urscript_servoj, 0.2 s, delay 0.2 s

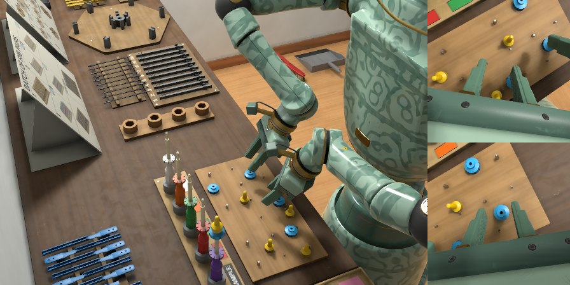R joints 99 15 -125 122 -164 97 106, 418 -87 824, 48 -13 -87, -27 -96 0, 39. L joints 82 35 -102 122 61 -71 -104, 435 46 840, 37 -34 -86, -69 -73 0, 39. Torso joints 292. Base. Camera 864 734 1706, -29 -69 -66, -92 38 0
servoj([1.7287, 0.2609, -2.1793, 2.1239, -2.8581, 1.6973, 1.8505]) # right
rq_move(164) # right
servoj([1.4304, 0.6170, -1.7803, 2.1327, 1.0572, -1.2425, -1.8235]) # left
rq_move(165) # left
set_torso([0.292])
set_base([0.000, 0.000, 0.0000])

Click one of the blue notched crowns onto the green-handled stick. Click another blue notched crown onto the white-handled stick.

servoj([1.7284, 0.2611, -2.1774, 2.1213, -2.8531, 1.6968, 1.8466]) # right
servoj([1.3977, 0.6032, -1.8273, 2.1690, 1.0131, -1.1598, -1.9826]) # left
set_base([0.000, 0.000, 0.0001])
